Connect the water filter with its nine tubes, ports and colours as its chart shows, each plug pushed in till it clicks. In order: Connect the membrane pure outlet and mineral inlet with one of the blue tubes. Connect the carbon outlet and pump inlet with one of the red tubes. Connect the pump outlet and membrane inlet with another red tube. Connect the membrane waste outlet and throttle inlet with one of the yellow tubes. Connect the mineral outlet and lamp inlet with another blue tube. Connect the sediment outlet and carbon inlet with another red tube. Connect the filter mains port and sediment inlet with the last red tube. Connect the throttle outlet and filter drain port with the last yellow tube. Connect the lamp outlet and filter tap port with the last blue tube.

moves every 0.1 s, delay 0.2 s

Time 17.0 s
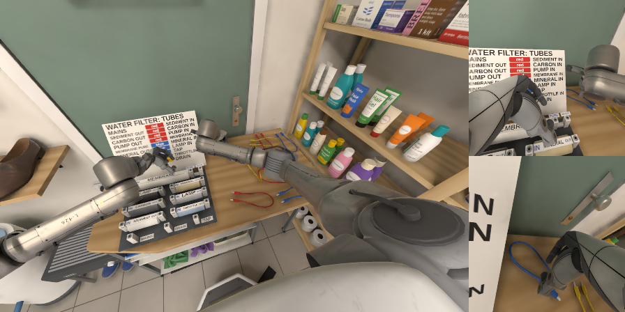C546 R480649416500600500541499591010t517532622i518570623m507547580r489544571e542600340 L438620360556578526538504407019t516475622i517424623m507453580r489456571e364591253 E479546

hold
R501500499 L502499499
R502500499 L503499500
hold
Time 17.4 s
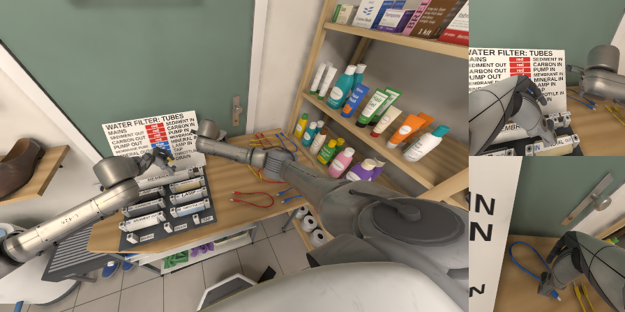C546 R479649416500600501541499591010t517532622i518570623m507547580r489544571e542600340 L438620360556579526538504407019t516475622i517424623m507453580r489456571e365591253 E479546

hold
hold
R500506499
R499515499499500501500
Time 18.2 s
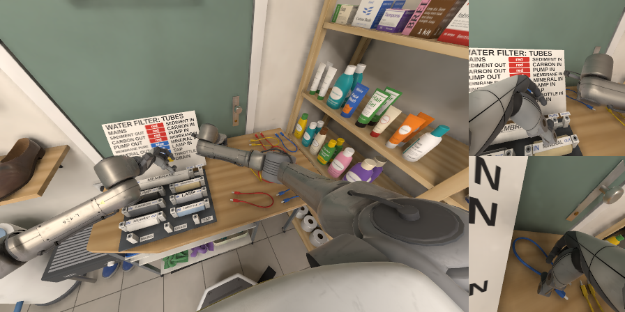C546 R479657417500600499541501591010t517532622i518570623m507547580r489544571e540602339 L438620360556579526538504407019t516475622i517424623m507453580r489456571e365591253 E479546

R502513501
R502507500
R501503499
hold
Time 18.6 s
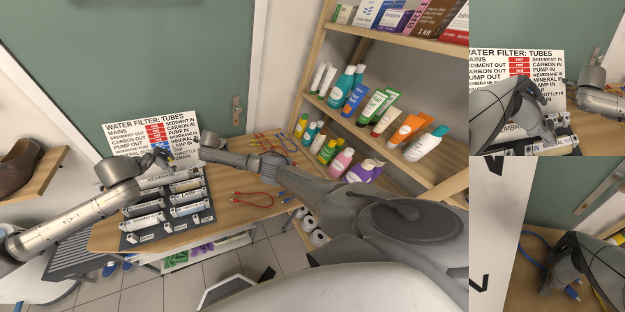C546 R479665418500600499541501591010t517532622i518570623m507547580r489544571e537603337 L438620360556579526538504407019t516475622i517424623m507453580r489456571e365591253 E479546

hold
R501500499t500501500i500499500
Rt501504500i501496500 L501499499
hold
R501499499t500504501i500496501
Rt501504501i500496501
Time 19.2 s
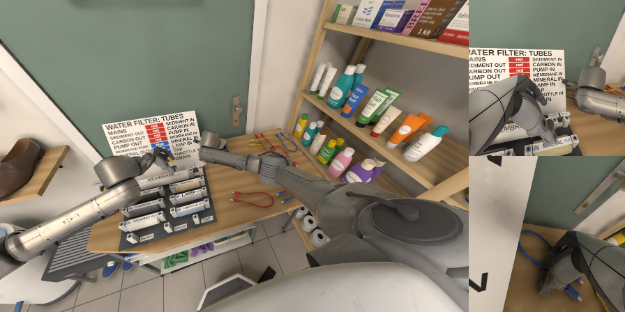C545 R479666418500600500541500591007t517534622i519568623m507547580r489544571e537603337 L438620360556579526538504407019t516475622i517424623m507453580r489456571e365591253 E479546

Rt501505500i500496500
Rt501506500i500495500
Rt501506500i500495500
Rt501505500i501495500
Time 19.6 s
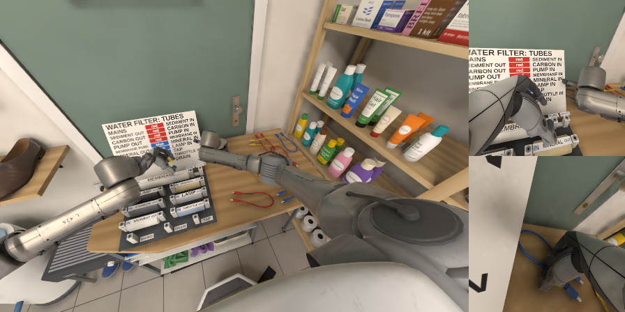C545 R479666418500600500541500591000t518539623i519563624m507547580r489544571e537603337 L438620360556579526538504407019t516475622i517424623m507453580r489456571e365591253 E479546

Rt501506499i501495500
Rt501507499i501494499
R501500498t501508497i501494497
R501500498t502519491i503483490m500500497r500500497
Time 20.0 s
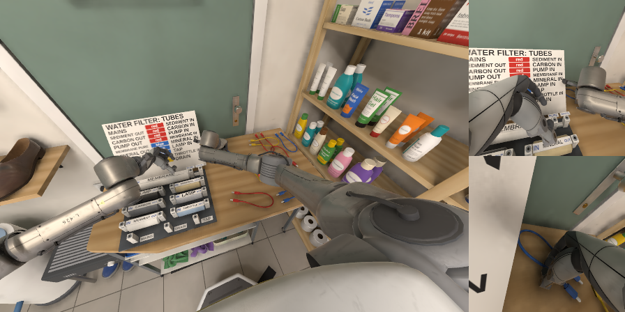C545 R479665418500600500541500591000t518542624i519561625m507547580r489544571e537603337 L438620360556579526538504407019t516475622i517424623m507453580r489456571e365591254 E479546

R501500499t504529484i505474483
Rt504531482i505472481m500500496r500500497
Rt504530483m500500497r500500497
Rt504529483m500500497r500500497
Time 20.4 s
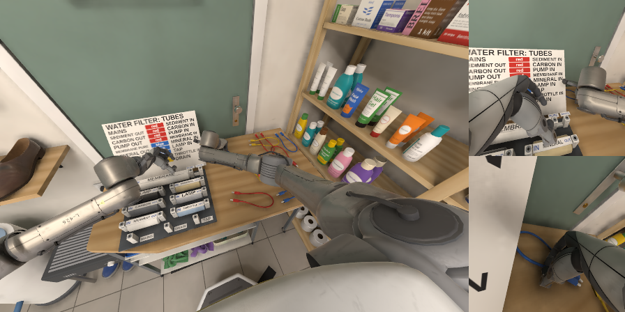C546 R479666418500600500541500591000t518544623i520560624m507547577r489544569e538603337 L438620360556579526538504407019t516475622i517424623m507453580r489456571e365591253 E479546

Rt504529483m500500497r500500497
Rt504529483m500500497r500501497
Rt504529483m500500497r500501497
Rt504529483m500500497r500501497
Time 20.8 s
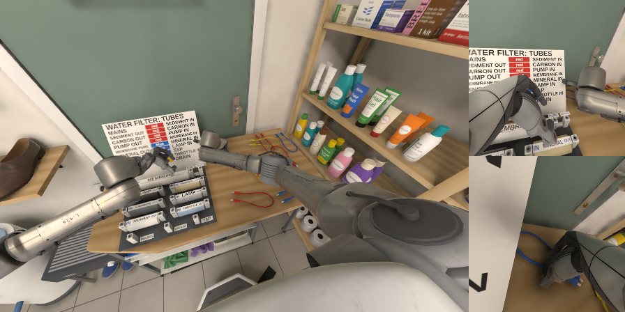C546 R479666418500600500541500591000t519544623i520560624m507547573r489544565e537603337 L438620360556579526538504407019t516475622i517424623m507453580r489456571e365591253 E479546

Rt504529483m500500497r500501497
Rt504529483m500501497
R501496499t504529483r500501499
R501490499500499500500t504529483m500501499r500501499
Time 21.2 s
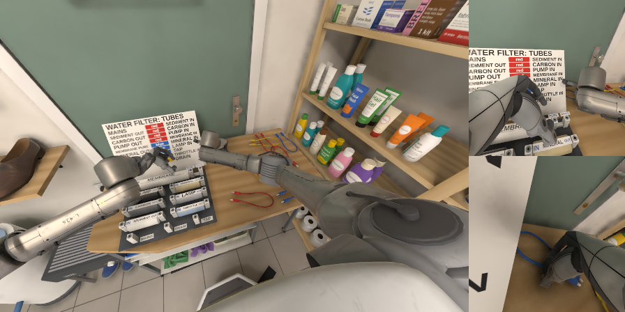C546 R479666418500600500541500591000t519544623i520560624m507547569r489545561e537603337 L438620360556579526538504407019t516475622i517424623m507453580r489456571e365591253 E479546

R501478498499497501500t504529483
R501462495498492504500t504529483
R500449492496487507500t504529483
R500441490495482510500t504529483e536485513
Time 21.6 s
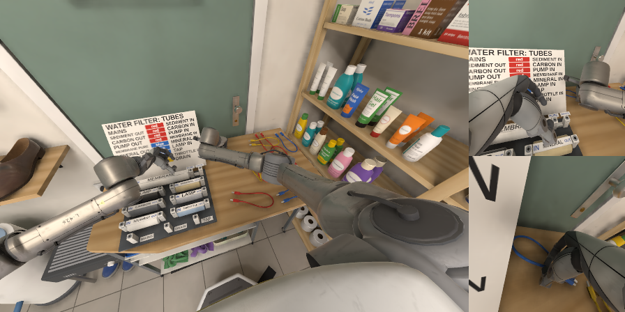C546 R479659417498600499538502592000t519544623i520560624m507548568r489546560e540602338 L438620360556578526538504407019t516475622i517424623m507453580r489456571e365591253 E479546

R499437488495479512500t504529483e537481513
R499436488496477513500t504529483e535480511
R498436487497477513500t504529483e530480509
R497437485497477514500t504529483e526481508
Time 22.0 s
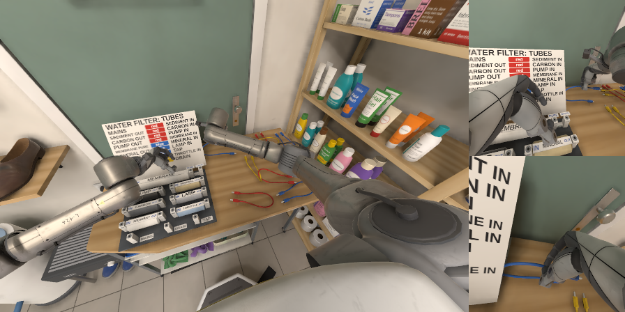C546 R478635413485599491512510599000t519544623i520560624m507548568r489546560e555597342 L438620360556578526538504407019t516475622i517424623m507453580r489456571e364591253 E479546

R496438483498478515500t504529483e523483506 L503500504
R496438480499478516500t504529483e521484505 L508501518
R495441476500479516500t504529483 L514506532500499499500
R495446473500480516500t504529483 L519516543
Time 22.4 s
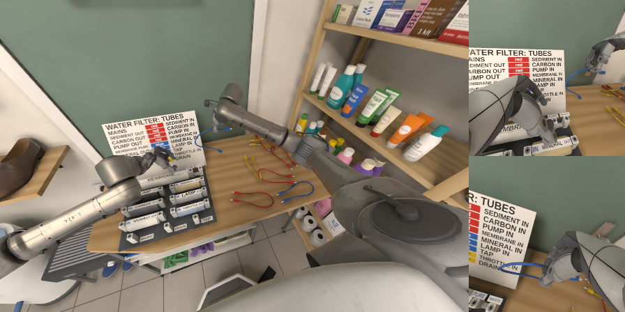C545 R476609406471594483478511597000t519544623i520560624m507548568r489546560e567590345 L439621362556578526538504407019t516475622i517424623m507453580r489456571e365592254 E479546

R494455473500482515500t504529483 L519522543
R495468478501487511500t504529483 L514520530e524509525
R496480484500492507500t504529483 L507515516
R497490490500496504500t504529483i505474482 L502507505
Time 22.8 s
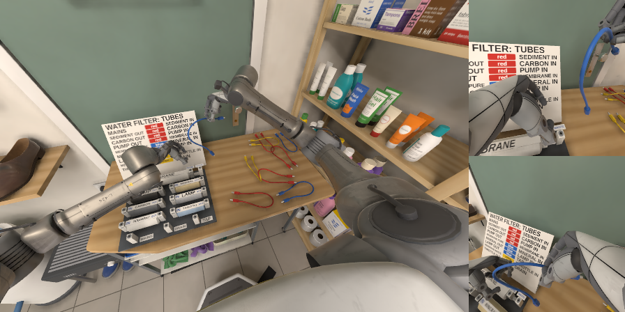C546 R472589395458587474451502587000t519544623i520560623m507548568r489546560e574586345 L446628379557578525538503407020t516475622i517424623m507453580r489456571e375595267 E479546

R498496495t504529483
Rt504529483
Rt504529483
Rt504529483
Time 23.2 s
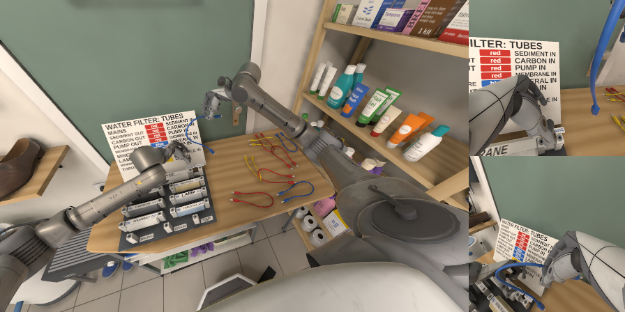C546 R472585392455585472447499585000t519544623i520560623m507548568r489546560e576586345 L447630382557578526538503408020t516475622i517424623m507453580r489456571e379597270 E479546

Rt504529483
Rt504529483
Rt504529483
Rt504529483
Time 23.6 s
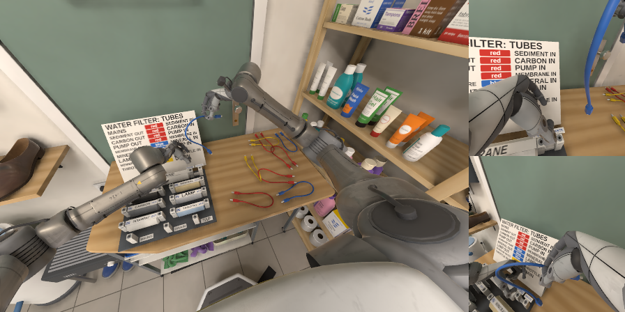C546 R471585392455585472447499585000t519544623i520560623m507548568r489546560e576586345 L447631382557578526538503408020t516475622i517424623m507453580r489456571e379597270 E479546

Rt504529483
Rt504529483
Rt504529483
Rt504529483
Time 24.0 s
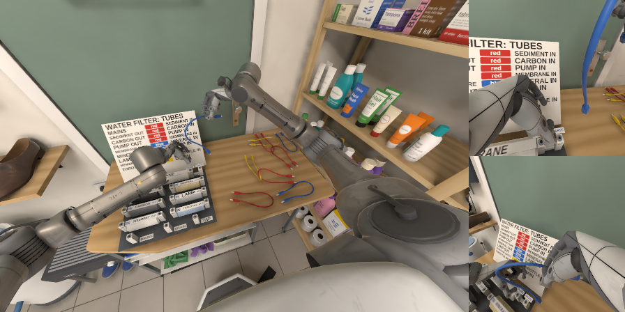C546 R471585392455585472447499585000t519544623i520560623m507548568r489546560e576586345 L447630382557578526538503408020t516475622i517424623m507453580r489456571e379597270 E479546

Rt504529483
Rt504529483
Rt504529483
Rt504529483
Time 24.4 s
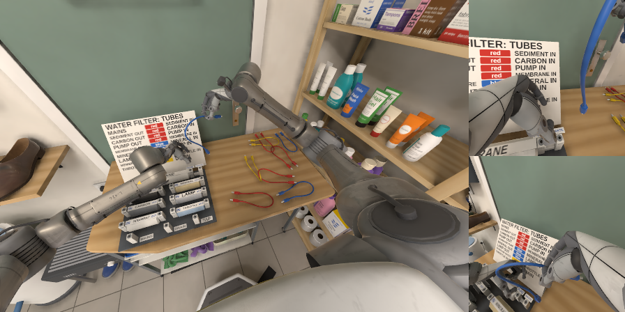C546 R471585392455585472447499585000t519544623i520560623m507548568r489546560e576586345 L447630382557578526538503408020t516475622i517424623m507453580r489456571e379597270 E479546

Rt504529483
Rt504529483
Rt504529483
Rt504529483
Rt504529483 B500500499
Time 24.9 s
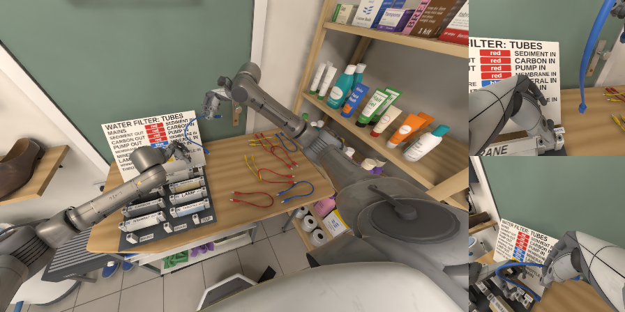C546 R471585392455585472447499585000t519544623i520560623m507548568r489546560e576586345 L447630382557578526538503408020t516475622i517424623m507453580r489456571e379597270 E479546

Rt504529483 B498500496
Rt504529483 B495499491
Rt504529483 B493498488
R502498498500500500500t504529483 B494498489
Rt504529483 B496499493
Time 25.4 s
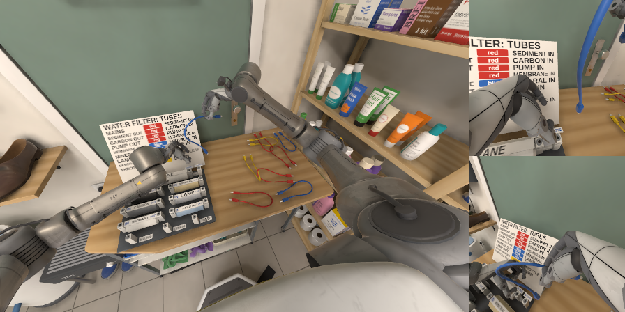C546 R472586392455585472447500585000t519544623i520560623m507548568r489546560e576586344 L447631381557578526538503408020t516475622i517424623m507453580r489456571e379597270 E479546

Rt504529483
Rt504529483
R498499499t504529483 B500500499
Rt504529483 B499500497
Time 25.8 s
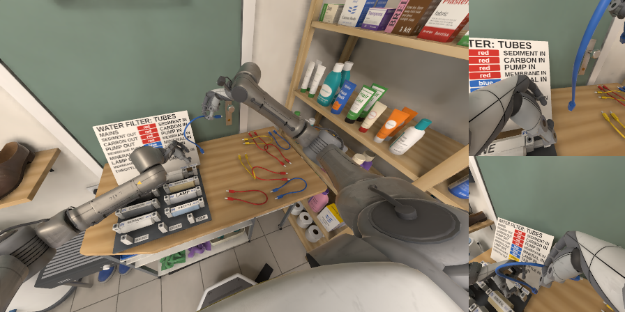C545 R471585393455585472447499585000t519544623i520560623m507548568r489546560e575586345 L447630382556578527538504408020t516475622i517424623m507453580r489456571e378597271 E479546

Rt504529483 B498500496
Rt504529483 B497500496
Rt504529483 B497499495
Rt504529483 B497499494
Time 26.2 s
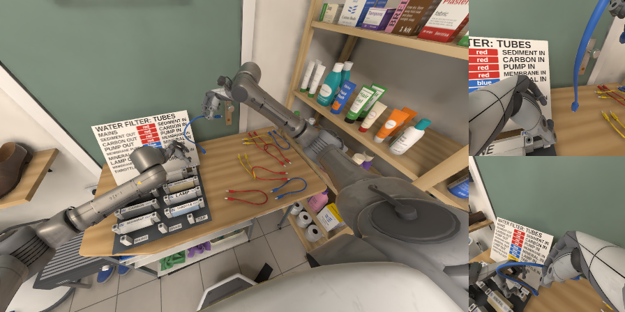C546 R472585392455585472447500585000t519544623i520560623m507548568r489546560e576586345 L447631381557578526538503408020t516475622i517424623m507453580r489456571e379597270 E479546

Rt504529483 B497499494
Rt504529483 B496499493
Rt504529483 B496499493
Rt504529483 B496500492
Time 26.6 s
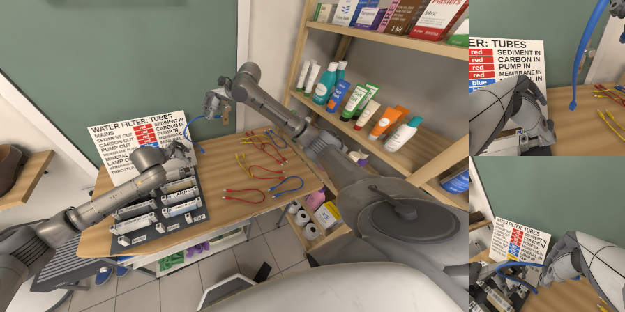C546 R472585392455585472447500585000t519544623i520560623m507548568r489546560e576586345 L447631382557578526538503408020t516475622i517424623m507453580r489456571e379597270 E479546

Rt504529483 B496499492
Rt504529483 B495499491
Rt504529483 B495499491
Rt504529483 B495499491
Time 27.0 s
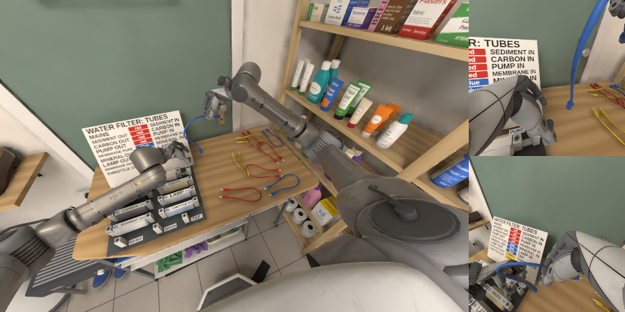C546 R472585392455585472447500585000t519544623i520560623m507548568r489546560e576586345 L447630382557578526538503408020t516475622i517424623m507453580r489456571e379597270 E479546

Rt504529483 B495499491
Rt504529483 B495499491
Rt504529483 B495499491
Rt504529483 B495499491
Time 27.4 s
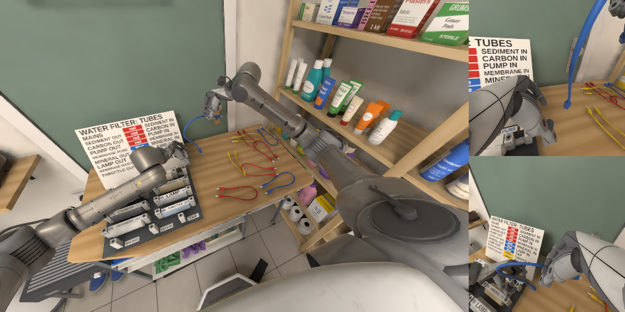C546 R472585392455585472447500585000t519544623i520560623m507548568r489546560e576586345 L447630382557578526538503408020t516475622i517424623m507453580r489456571e379597270 E479546

Rt504529483 B496499492
Rt504529483 B496499492
Rt504529483 B496499492
Rt504529483 B496499493
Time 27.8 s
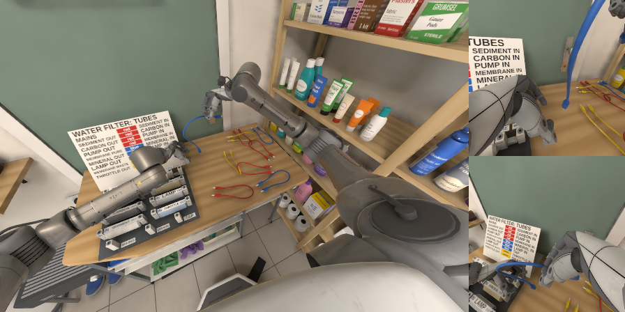C546 R472585392455585472447500585000t519544623i520560623m507548568r489546560e576586345 L447630382557578526538503408020t516475622i517424623m507453580r489456571e379597270 E479546

Rt504529483 B497499494
Rt504529483 B497500494
Rt504529483 B497500495
Rt504529483 B498500496
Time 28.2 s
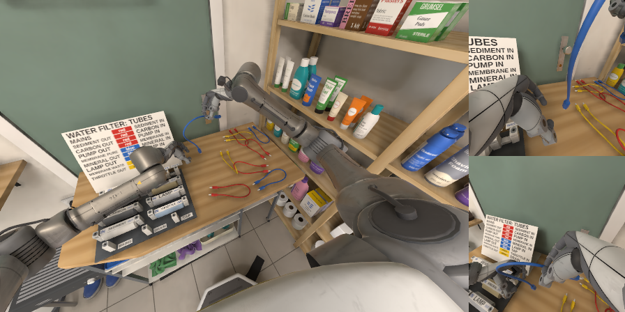C546 R471585392455585472447500585000t519544623i520560623m507548568r489546560e576586345 L447630382557578526538503408020t516475622i517424623m507453580r489456571e379597270 E479546

Rt504529483 B498499497
Rt504529483 B498499497
Rt504529483
Rt504529483
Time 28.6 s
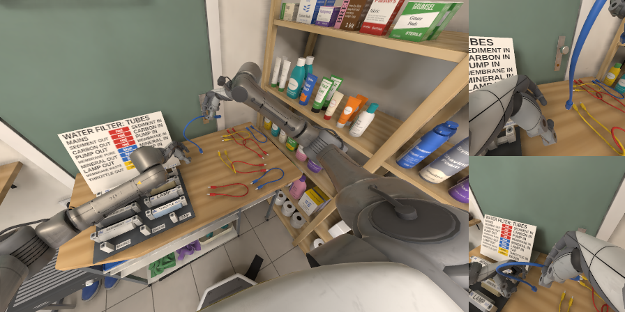C546 R472585392455585472447500585000t519544623i520560623m507548568r489546560e576586345 L447630382557578526538503408020t516475622i517424623m507453580r489456571e379597270 E479546

Rt504529483
Rt504529483
Rt504529483
Rt504529483
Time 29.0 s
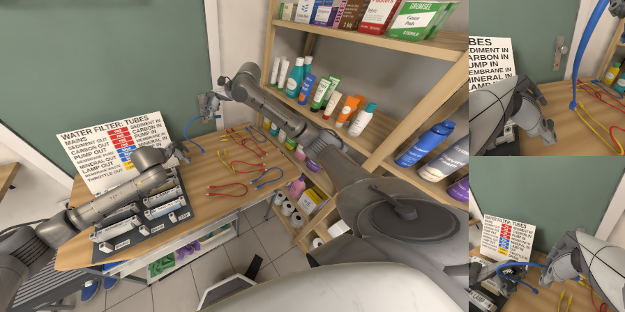C546 R471585392455585472447500585000t519544623i520560623m507548568r489546560e576586345 L447631382557578526538503408020t516475622i517424623m507453580r489456571e379597270 E479546

Rt504529483
Rt504529483
Rt504529483
Rt504529483
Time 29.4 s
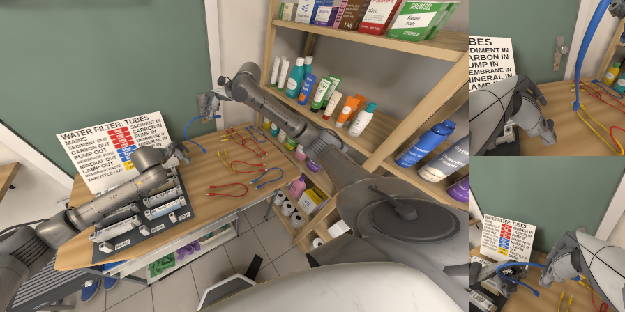C546 R471585392455585472447500585000t519544623i520560623m507548568r489546560e576586345 L447630382557578526538503408020t516475622i517424623m507453580r489456571e379597270 E479546

Rt504529483
Rt504529483
Rt504529483
Rt504529483
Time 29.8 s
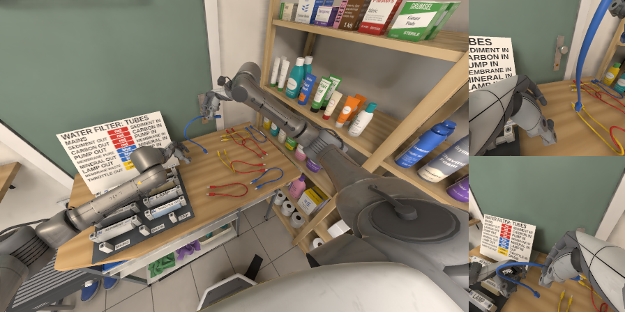C546 R472585392455585472447500585000t519544623i520560623m507548568r489546560e576586345 L447631382557578526538503408020t516475622i517424623m507453580r489456571e379597270 E479546

Rt504529483
Rt504529483 E503500
Rt504529483 E521498
Rt504529483 E549494
Rt504529483 E577491
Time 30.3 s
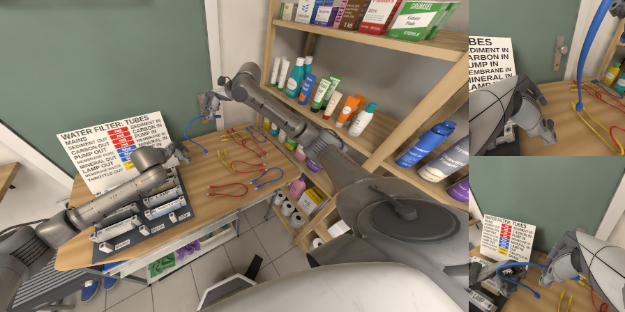C546 R472585392455585472447500585000t519544623i520560623m507548568r489546560e576586345 L448630382557578526538503408020t516475622i517424623m507453580r489456571e379597270 E479546

Rt504529483 E588489
Rt504529483 E577491
Rt504529483 E549494
Rt504529483
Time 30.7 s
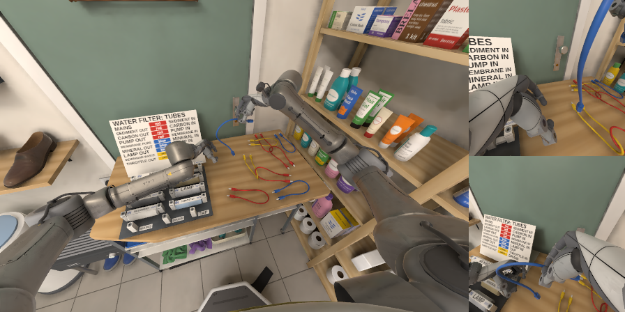C544 R513586394449585484470500595000t519544623i520560623m507548568r489546560e602587322 L487631390562578511514503401020t516475622i517424623m507453580r489456571e392598299 E494544

Rt504529483
Rt504529483
Rt504529483
Rt504529483
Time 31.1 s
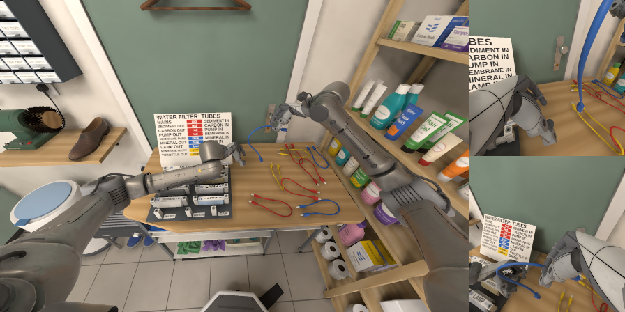C543 R540586389448585493486500599000t519544623i520560623m507548568r489546560e616587303 L514631389563578501497503400020t516475622i517424623m507453580r489456571e405598316 E503543

Rt504529483
Rt504529483 L501499498500499500500
Rt504529483 L504500496501495499500
Rt504529483 L509502493502491497500
Rt504529483 L515504490503486494500
Rt504529483 L521503489504483493500
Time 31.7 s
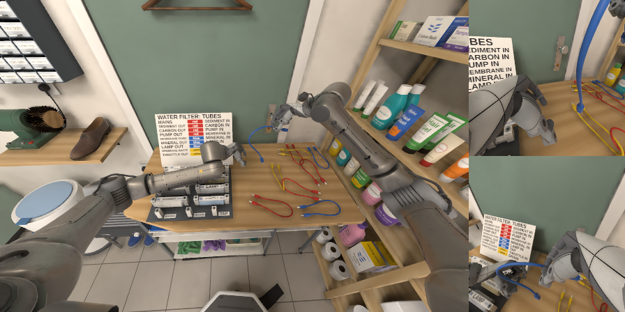C543 R541586389448585493487500599000t519544623i520560623m507548568r489546560e616587303 L515631389563578503499504400020t516475622i517424623m507453580r489456571e407600316 E503543

Rt504529483 L527502491504483492500
Rt504529483 L530499495504486493500e543527487
Rt504529483 L528496499502491495500e535512497
Rt504529483 L522493502
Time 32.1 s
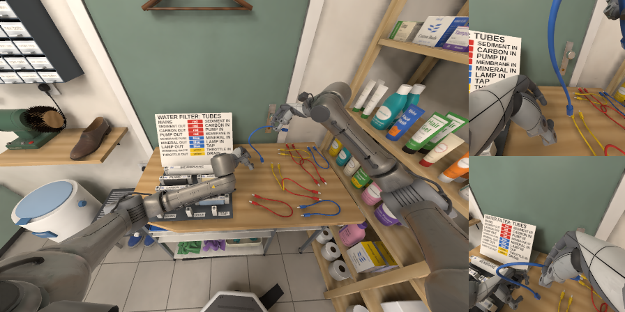C543 R541586389448585493487500599000t519544623i520560623m507548568r489546560e616587303 L523632386567571520521507403020t516475622i517424623m507453580r489456571e419615308 E503543

Rt504529483 L514493503
Rt504529483 L508495502
Rt504529483
Rt504529483
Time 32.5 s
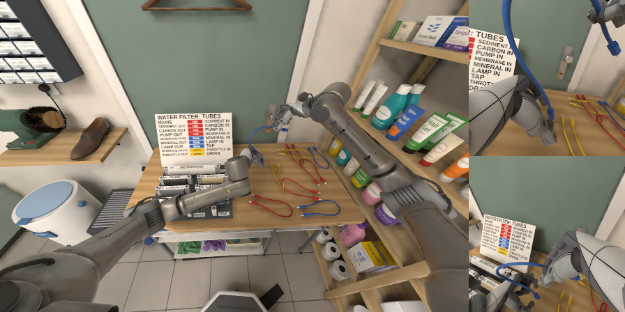C543 R541586389447585493487500599000t519544623i520560623m507548568r489546560e615587303 L533631387568568526529508405020t516475622i517424623m507453580r489456571e430618308 E503543

Rt504529483
Rt504529483
Rt504529483
Rt504529483
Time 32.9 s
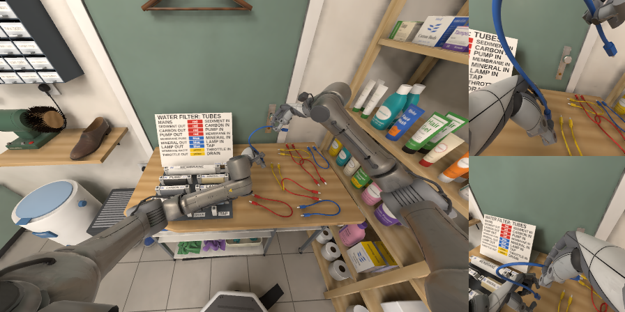C543 R541586389447585493487500599000t519544623i520560623m507548568r489546560e616587303 L534630388569568526529508405020t516475622i517424623m507453580r489456571e431618308 E503543

Rt504529483 L498499499
Rt504529483 L497499499
Rt504529483
Rt504529483
Rt504529483
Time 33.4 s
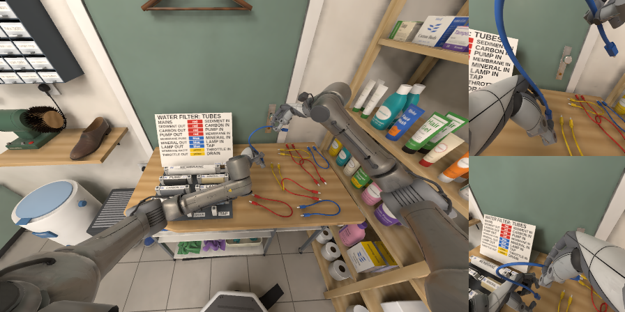C543 R541586389447585493487500599000t519544623i520560623m507548568r489546560e615587303 L533630388568568527529508405020t516475622i517424623m507453580r489456571e431618308 E503543

Rt504529483 Lt500499500
Rt504529483 L500499499t500496500i500504500
Rt504529483 Lt501495500
Rt504529483 L500498499t501495500i501505500
Rt504529483 Lt501495500i501505500
Rt504529483 Lt501495500i501505500
Rt504529483 Lt501495500i500505500
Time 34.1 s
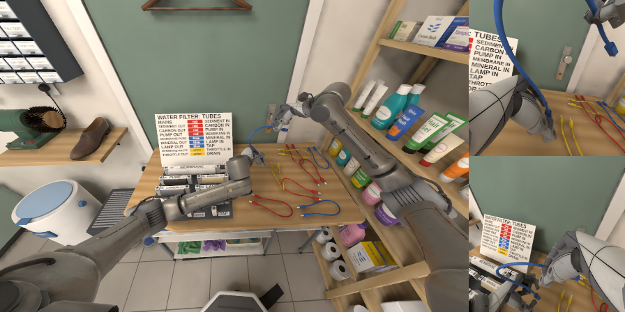C543 R541586389447585493487500599000t519544623i520560623m507548568r489546560e615587303 L534630388569568526529508405013t516470622i518428624m507453580r489456571e431618308 E503543

Rt504529483 Lt501495500i500505500
Rt504529483 Lt501495500i500505500
Rt504529483 Lt501496500i501505500
Rt504529483 Lt500498500i500502499
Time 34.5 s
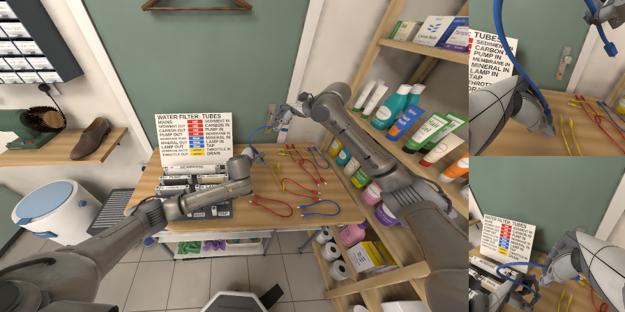C543 R541586389447585493487500599000t519544623i520560623m507548568r489546560e615587303 L534630388569568526529508405004t517464622i518434624m507453580r489456571e431618308 E503543

Rt504529483 Lt501488495i502512493m500500498r500500498
Rt504529483 Lt502478490i504521487m500500496r500500497
Rt504529483 Lt503474487i506525484r500500497
Rt504529483 Lt503475488m500500497r500500497
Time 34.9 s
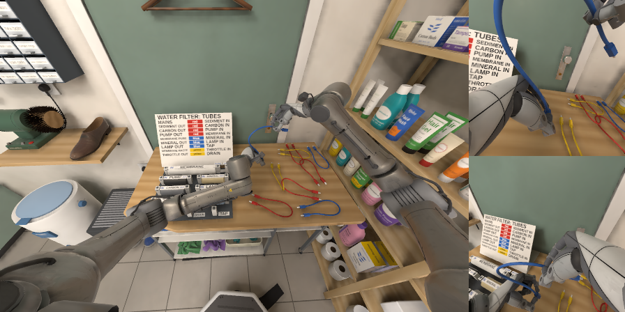C543 R541586389447585493487500599000t519544623i520560623m507548568r489546560e615587303 L534630388569568526529508405001t518462622i519436623m507453579r489456571e431618308 E503543

Rt504529483 Lt503474487m500500497r500500497
Rt504529483 Lt503474487i505524485m500500497r500500497
Rt504529483 Lt503474487m500500497r500499497
Rt503523487i504479486m500500501r500500502 Lt503474487m500500497r500499497
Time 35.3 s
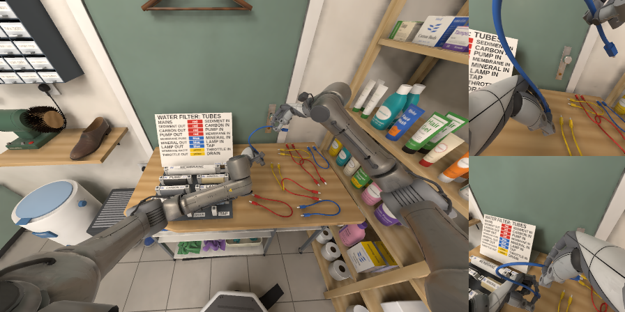C543 R541586389447585493487500599000t519544623i520560623m507548568r489546560e615587303 L534630388569568526529508405000t518461622i519437623m507453575r489456567e431618308 E503543

Rt500504495i501495495m500499506r500499506 Lt503474487m500500497r500499497
Rt497486499i498512500m500501508r500497508 Lt503474487m500500497r500499497
Rt497482500i498516501m500499510r500499506 Lt503474487m500499498
Rt497481501i497518502r500499505 Lt503474487m500499498r500499498
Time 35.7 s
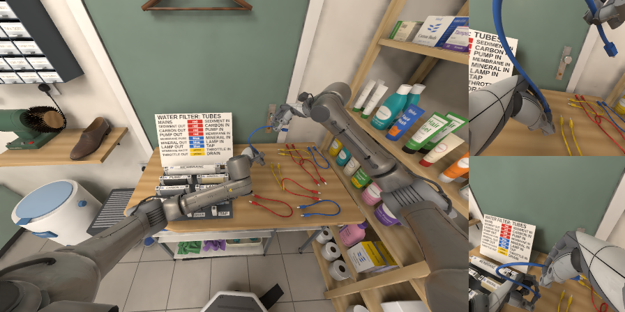C543 R541586389447585493487500599000t519544622i520560623m507548570r489546562e615587303 L534630388569568526529508405000t518461622i519437623m507453571r489455563e431618308 E503543

Rt499491500i499507500r500499504 Lt503474487m500499499r500499499
Rt500498500i500501500 Lt503474487m500499499
Lt503474487
Lt503474487
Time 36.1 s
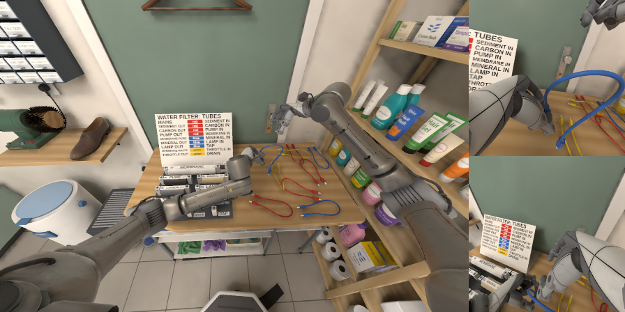C543 R541586389447585493487500599022t515524622i517577623m507547580r489544570e615587303 L534630388569568526529508405000t518461622i519437623m507452568r489454560e431618308 E503543

Lt503474487
Lt503474487
Lt503474487
Lt503474487
